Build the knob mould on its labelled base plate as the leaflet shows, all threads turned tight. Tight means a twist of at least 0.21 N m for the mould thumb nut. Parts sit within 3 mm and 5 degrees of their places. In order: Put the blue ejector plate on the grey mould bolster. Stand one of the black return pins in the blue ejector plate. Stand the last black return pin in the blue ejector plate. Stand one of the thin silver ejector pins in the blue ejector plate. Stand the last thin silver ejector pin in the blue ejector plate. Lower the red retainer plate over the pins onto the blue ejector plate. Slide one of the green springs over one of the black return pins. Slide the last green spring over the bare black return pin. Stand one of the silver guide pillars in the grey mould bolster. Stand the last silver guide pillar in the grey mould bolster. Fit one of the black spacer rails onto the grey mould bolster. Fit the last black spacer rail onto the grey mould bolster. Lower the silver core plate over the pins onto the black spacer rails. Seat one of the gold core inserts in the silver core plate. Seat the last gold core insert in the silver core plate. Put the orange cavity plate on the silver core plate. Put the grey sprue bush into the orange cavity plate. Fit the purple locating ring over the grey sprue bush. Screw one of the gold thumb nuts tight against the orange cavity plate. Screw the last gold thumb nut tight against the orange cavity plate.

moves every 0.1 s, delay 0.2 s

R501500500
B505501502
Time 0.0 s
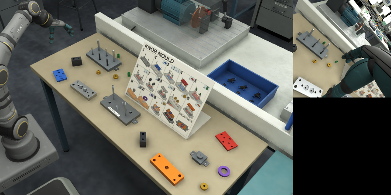C546 R398706544500600500578500562081t513490603i518589604m503590605e358684453

B517503508
B533506516
B546508522
B553509524
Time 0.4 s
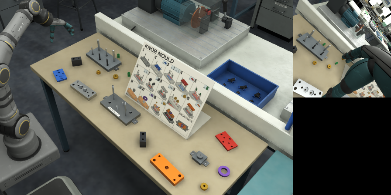C546 R399706549500600500577500564081t513490603i518589604m503590605e363684459

B552509524
B545508521
B532506516
B516503508
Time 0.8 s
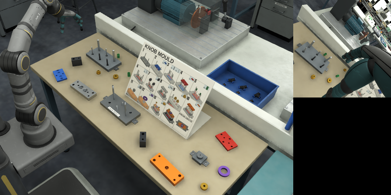C546 R406706569500600500573500569081t513490603i518589604m503590605e375684476

hold
R499498496
hold
hold
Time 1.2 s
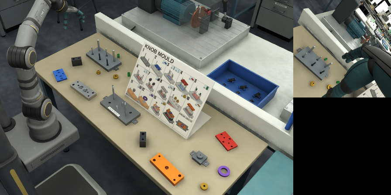C546 R407706573500600500572500570081t513490603i518589604m503590605e377684479

R495510500500502500500t500502501i500498501m500498500
R488522499500503500500t500505501i500495501m500495500
R481537499500505500500
R478547499500506500500i500499500m500499500
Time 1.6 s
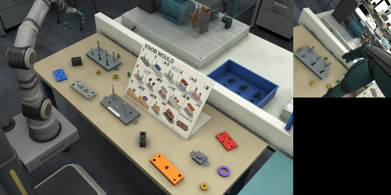C546 R405709573500600500573500568081t513492604i518587605m503588605e377683478

R475553499500507500500t500507501i500497501m500499500
R474555499500507500500t500501500i500499500m500499500
R474556499500507500500t500499500i500499500m500498500
R475556499500507501500
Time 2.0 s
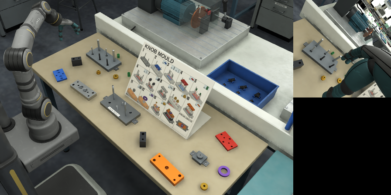C546 R396728572500600500578500562074t513498605i518583606m503585605e375683475

R476556499500506501500t500498500
R476556499500506501500
R476556499500506500500
R476556499500507500500
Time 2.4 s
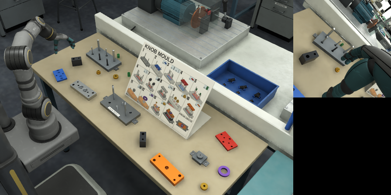C546 R387748572500600500583500556077t513494605i518584605m503584605e375684479

R478556498500506500500
R479555498500506501500
R484548499
R489539500501503501500
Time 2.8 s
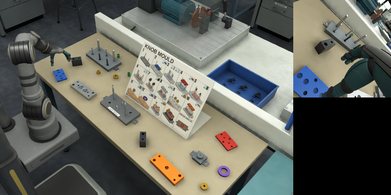C546 R378769572500600500587500549077t513495605i518584605m503584605e375685490

R495526499
R499515499500501500500
R501506500
hold
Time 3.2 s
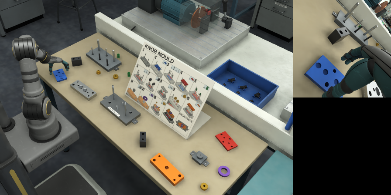C546 R375780571500600500589500546077t513495605i518584605m503584605e375687497

hold
hold
hold
R501499499
hold
R502499499
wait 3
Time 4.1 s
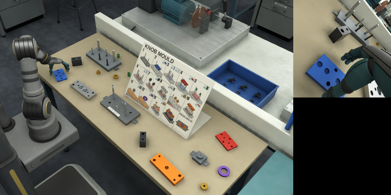C546 R375781571500600500589500546077t513495605i518584605m503584605e375688497

R501507500t500502500i500497500m500497500
R501513500501500500500t500504500i500495500m500495500
R501515500t500504500i500495500m500495500
R501510500t500504500i500495500m500495500
Rt500504500i500495500m500495500
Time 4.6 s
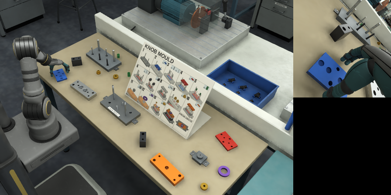C546 R375784572500600500589500546069t513498605i518579605m503580605e375688499

R501502500t500504500i500495500m500495500
Rt500503500i500495500m500495500
Rt500503500i500495500m500495500
Rt500503500i500495500m500495500
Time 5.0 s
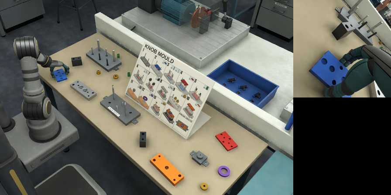C546 R375786572500600500589500546059t513502605i518573605m504574605e375689500

Rt500503500i500495500m500495500
Rt500501500i500501500m500495500
Rt500503500i500498500m500499500
Rt500515499i500491499m500496499
Rt501526497i500484498m500493498
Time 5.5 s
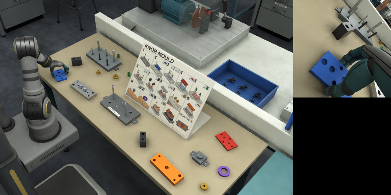C546 R375786572500600501589500546054t513503605i518570605m504569605e375689500

Rt501528496i500483497m500491498
Rt502529495i499481497m500489498
hold
R502498499i499481497
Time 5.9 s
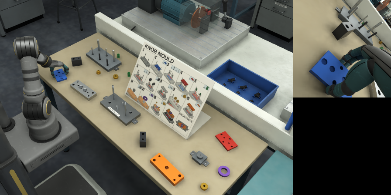C546 R375786572500600500589500546050t513506605i518569605m504569605e375689500

R506493496
R512486492500499500500
R523478484500498500500
R533473476500497500500
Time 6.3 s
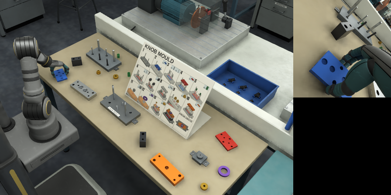C546 R377784571500600500589500546050t513506605i517569605m503569605e375688498

R541470470500496500500
R544469467500496500500
R546470467500496500500
R547471467499496500500
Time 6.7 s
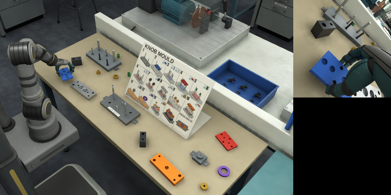C546 R390774561500600501586500551050t513506605i517569605m503569605e375684480

R547472467499495500500
R548472466499496500500
R548473466500496500500e499509459
R548475465500496500500e502510463
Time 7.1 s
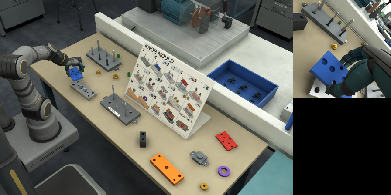C546 R404765550500600501584500555050t513506605i517569605m503569605e373684465

R548476465499495499500e503511468
R549477465499495499500
R550479465499495499500
R550481465500495500500
